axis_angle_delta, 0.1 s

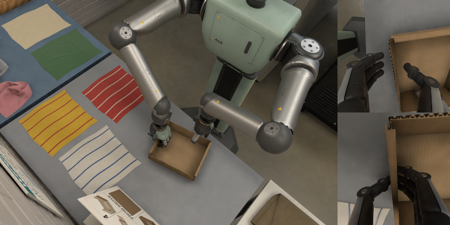R 462 -67 21, -1 2 -100, -22 98 2, 3, tips 0 -10 142, 23 11 145, 0 11 145, -23 11 145. L 339 72 50, 5 1 -100, 100 -1 5, 45, tips 0 32 145, 23 -30 147, 0 -30 147, -23 -30 147. Base. Camera 917 223 1202, -44 -25 -86, -61 78 8

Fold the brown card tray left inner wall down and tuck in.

right position: 0.0 0.0 -0.5; rotation: -0.05 -0.84 0.53 0.1; gripper: 0.0; thumb: 0.0 2.0 -1.0; index: 0.0 -1.2 -0.5; middle: 0.0 -1.3 -0.6; ring: 0.0 -1.2 -0.6
left position: 0.1 0.0 1.6; rotation: 0.01 0.12 0.99 0.5; gripper: 4.5; thumb: 0.0 0.0 0.0; index: 0.0 -0.1 0.0; middle: 0.0 -0.1 0.0; ring: 0.0 0.0 0.0
base: 0.0 0.0 0.0
